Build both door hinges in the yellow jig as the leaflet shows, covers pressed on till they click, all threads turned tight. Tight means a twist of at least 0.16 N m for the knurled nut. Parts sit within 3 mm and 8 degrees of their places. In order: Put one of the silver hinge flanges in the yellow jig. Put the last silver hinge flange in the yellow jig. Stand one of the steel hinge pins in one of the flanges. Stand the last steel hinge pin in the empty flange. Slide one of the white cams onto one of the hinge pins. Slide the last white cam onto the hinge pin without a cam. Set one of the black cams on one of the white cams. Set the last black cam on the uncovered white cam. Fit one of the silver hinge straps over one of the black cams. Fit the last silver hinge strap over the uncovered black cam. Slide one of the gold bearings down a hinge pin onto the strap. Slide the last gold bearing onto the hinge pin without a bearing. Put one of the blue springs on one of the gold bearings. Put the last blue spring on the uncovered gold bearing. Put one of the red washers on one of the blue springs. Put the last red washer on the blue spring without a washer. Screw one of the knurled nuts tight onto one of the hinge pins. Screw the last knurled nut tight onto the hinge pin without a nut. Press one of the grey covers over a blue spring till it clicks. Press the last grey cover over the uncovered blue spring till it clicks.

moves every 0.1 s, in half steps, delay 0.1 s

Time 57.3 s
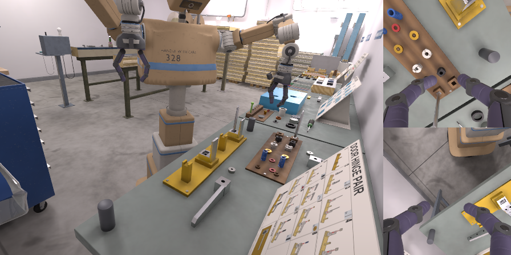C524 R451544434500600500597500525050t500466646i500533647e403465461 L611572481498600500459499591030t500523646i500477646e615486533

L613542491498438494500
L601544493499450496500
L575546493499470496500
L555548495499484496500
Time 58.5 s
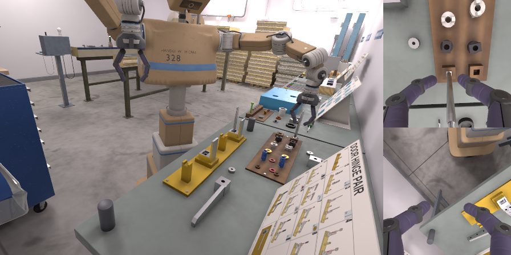C524 R451544435500600500597500525050t500466646i500533647e403465461 L644592479500600500418500558030t500523646i500477646e614505522

L504510520
L510516526500496500500
L512518530
L511518528499498498500
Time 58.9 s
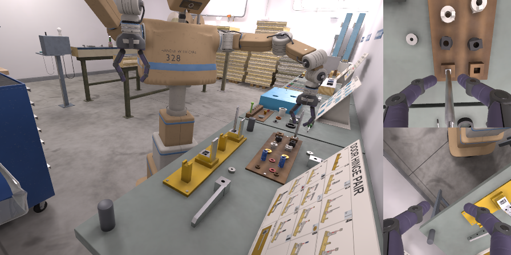C524 R451544434500600500597500525050t500466646i500533647e403465461 L645594481500600500417500556030t500523646i500477646e615507524

L510514524
L507508517
L504504513
L501502508
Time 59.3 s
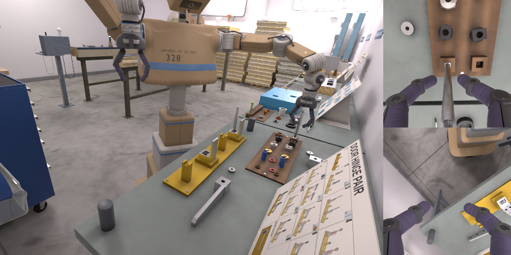C524 R451544435500600500597500525050t500466646i500533647e403465461 L648598486501600500417501556030t500523646i500477646e618508528

hold
hold
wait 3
L495496504
hold
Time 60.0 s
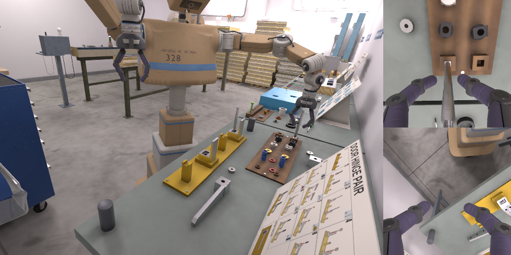C524 R451544434500600500597500525050t500466646i500533647e403465461 L648599487501600500417501556030t500523646i500477646e618509529

hold
L497496503
hold
Lt500496500i500504500
hold
Lt500496500i500504500
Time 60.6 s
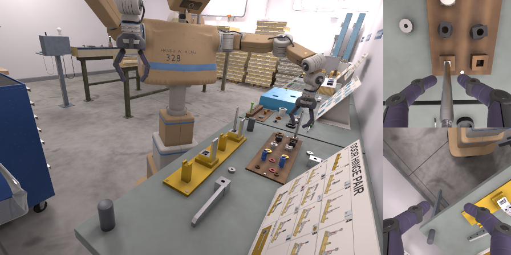C524 R451544434500600500597500525050t500466646i500533647e403465461 L648599487501600500417501556029t500523646i500478646e618509529

Lt500496500i500504500
Lt500496500i500504500
Lt500496500i500504500
Lt500496500i500504500
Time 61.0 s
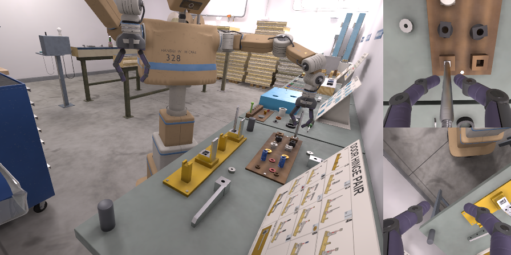C524 R451544434500600500597500525050t500466646i500533647e403465461 L648599487501600500417501556018t500517646i500482646e618509529

Lt500496500i500504500
Lt500496500i500504500
Lt500496500i500504500
Lt500499499i500502499
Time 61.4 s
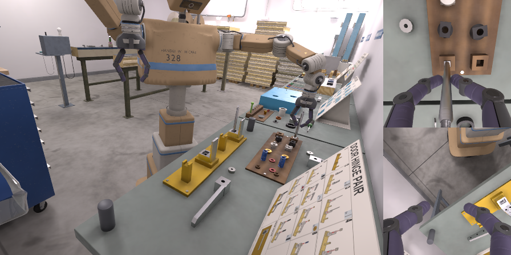C524 R451544435500600500597500525050t500466646i500533647e403465461 L648599487501600500417501556010t500513646i500487647e618509529

Lt500495498i500509497
Lt500491496i500515493
Lt500489495i500517492
L497494503t500488495
L497484503i500516493
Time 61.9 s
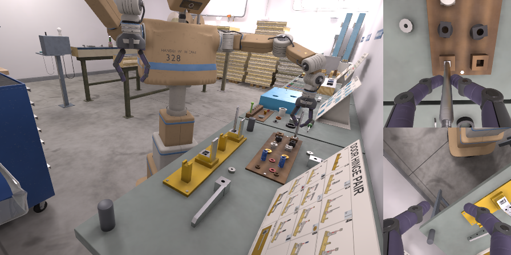C524 R451544434500600500597500525050t500466646i500533647e403465461 L648599487501600500417501556007t500512645i500488646e618509529

L497470503
L496458501
L494452502
L494450502
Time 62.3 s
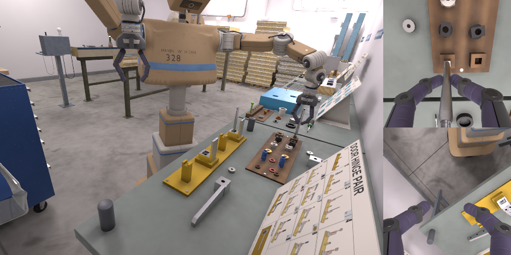C524 R451544435500600500597500525050t500466646i500533647e403465461 L648593487501600499417501556007t500511645i500488646e618505530

L492452501
L475462495501508502500
L457474489499516503500
L436484483499528504500
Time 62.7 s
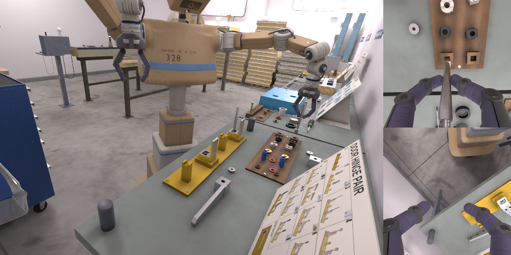C524 R451544435500600500597500525050t500466646i500533647e403465461 L647586486500600499418501557007t500511645i500488646e618501531

L419488477498538507500
L407492471496550508500
L397494468493558511500
L395496466491564511500
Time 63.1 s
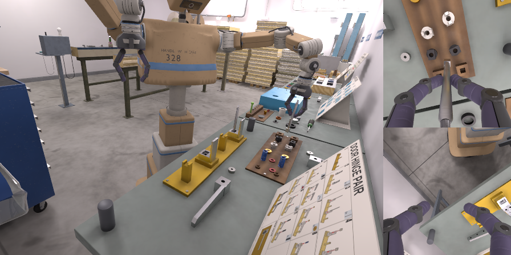C524 R451544435500600500597500525050t500466646i500533647e403465461 L631584481496600498436499577007t500511645i500488646e618499532

L397496468490564509500e487492479
L397498468490562509500e483492474
L398498469490556509500e482498470
L409498472492544507500e482500470
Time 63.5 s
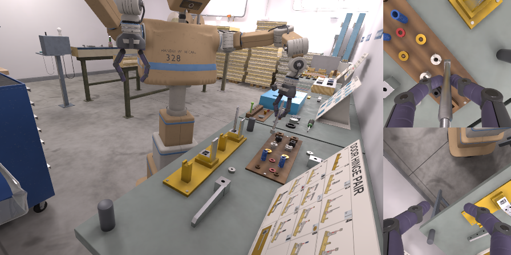C524 R451544434500600500597500525050t500466646i500533647e403465461 L610584473489599495477502597007t500511645i500488646e616497529

L426498477493532504500e483500472
L442498483495520504500e484500476
L459498490497508503500
L477496495
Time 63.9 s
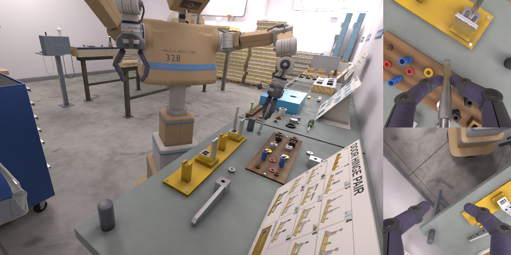C524 R451544434500600500597500525050t500466646i500533647e403465461 L594584468484599494502506600007t500511645i500488646e613497524

hold
hold
L499496503
hold
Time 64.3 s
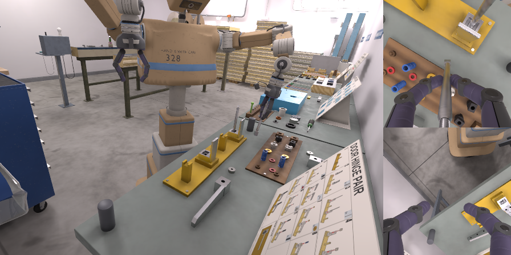C524 R451544434500600500597500525050t500466646i500533647e403465461 L591584467483598493503507600007t500511645i500488646e612497523

hold
L499498503
L501498502
hold
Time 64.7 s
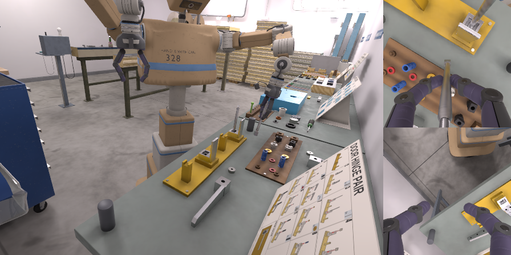C524 R451544434500600500597500525050t500466646i500533647e403465461 L591584467483598493502507600007t500511645i500488646e612498523

hold
hold
B501497498
B506487488
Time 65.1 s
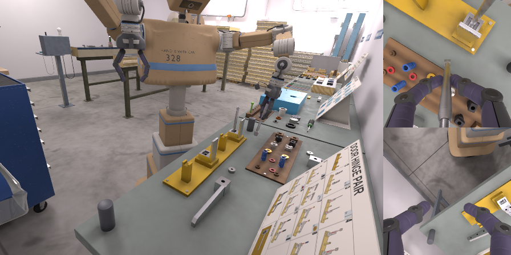C524 R451544434500600500597500525050t500466646i500533647e403465461 L591584467483598493502507600007t500511645i500488646e612498523

B512472474
B516459462
B519452456
B520450454
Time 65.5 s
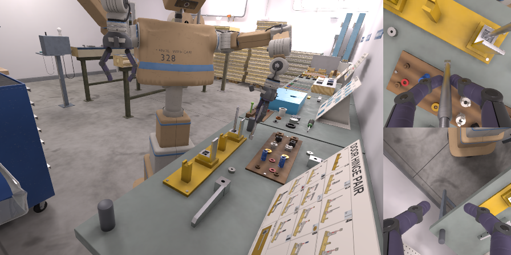C524 R437544430500600500598500518050t500467646i500533647e390466459 L578585453482598494509507599007t500511645i500488646e602498506

B518457460
B513468470
B507484485
hold
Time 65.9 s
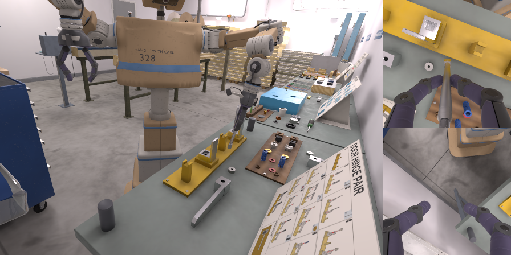C524 R406545422501600500600499507050t500466646i500533647e365465458 L550584429483598497521507598007t500511645i500488646e583498480

hold
hold
hold
hold
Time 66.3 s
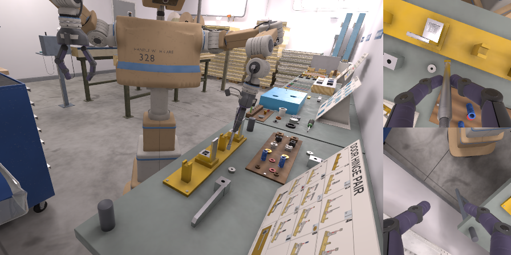C524 R408544423500600500600500506050t500467646i500533647e365465458 L551584429482598497521507598007t500511645i500488646e582498479

hold
hold
hold
hold
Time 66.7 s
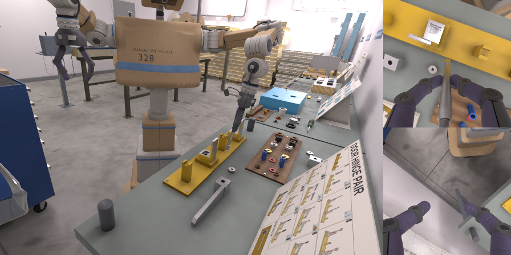C524 R407544423500600500600500506050t500467646i500533647e365465458 L551584429482598497521507598007t500511645i500488646e582498479

hold
L494480506
L487464512
L478454522
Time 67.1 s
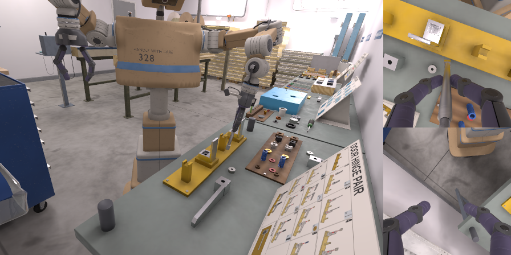C524 R407544423500600500600500506050t500467646i500533647e365465458 L550583429482598497521507598007t500511645i500488646e582497480

L469456533
L460460538
L453468538
L452478528
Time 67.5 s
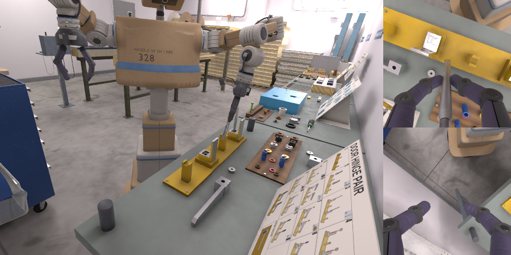C524 R407544423500600500600500506050t500467646i500533647e365465458 L544575435482598496521508598007t500511645i500488646e584493483

L456492514
L459508496501502502500
L465518484499508503500
L473522475493530504500e475510474
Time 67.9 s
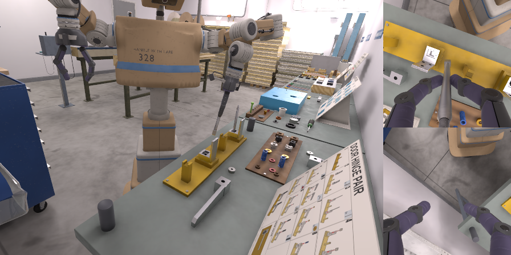C524 R407544423500600500600500506050t500467646i500533647e365465458 L535574438482598496521507597007t500511645i500488646e581492480

L482522470487550506500e479508479
L487522464487550506500
L492526461489540506500
L495528470493522504500
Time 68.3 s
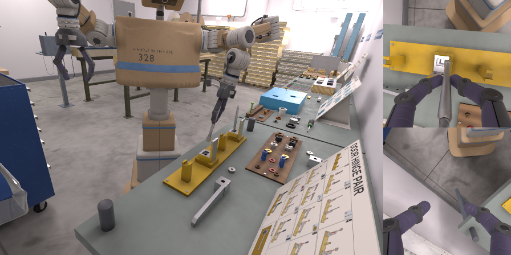C524 R407544423500600500600500506050t500467646i500533647e365465458 L530579431478597496547514587007t500511645i500488646e577494476

L496524480
L498512494
L500502500
hold
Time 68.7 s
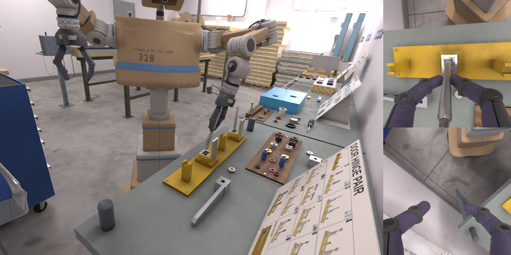C524 R407544423500600500600500506050t500467646i500533647e365465458 L529584426476597496555517582007t500511645i500488646e574498473

hold
hold
L501500502
L501506504501498502500
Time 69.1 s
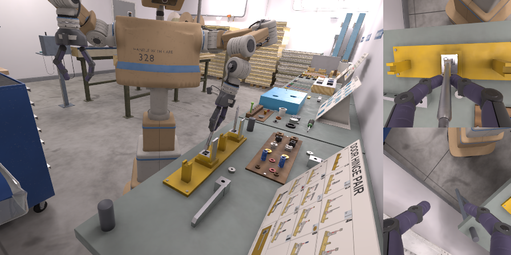C524 R407544423500600500600500506050t500467646i500533647e365465458 L529585426476597496555517582007t500511645i500488646e574498473

L501508504
L503508503499496504500
L503508503
L501508504501498502500
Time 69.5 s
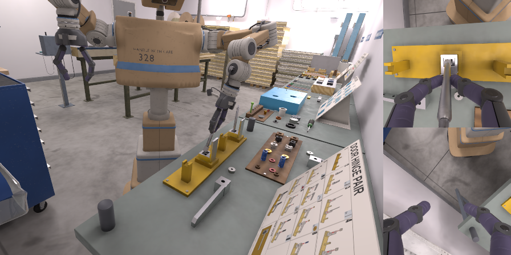C524 R407544423500600500600500506050t500467646i500533647e365465458 L530587426474596496553518583007t500511645i500488646e575500473

L499508504501498502500
L499508504
L501508502
L501508502
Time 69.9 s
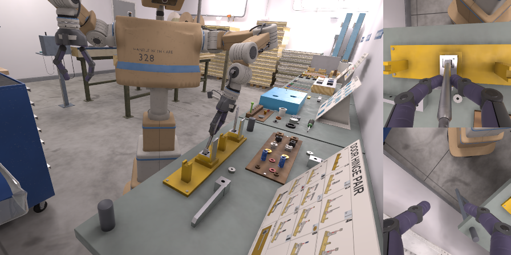C524 R407544423500600500600500506050t500467646i500533647e365465458 L530589426473596495552519583007t500511645i500488646e576502473

L499506503
hold
L503498503
L509496503
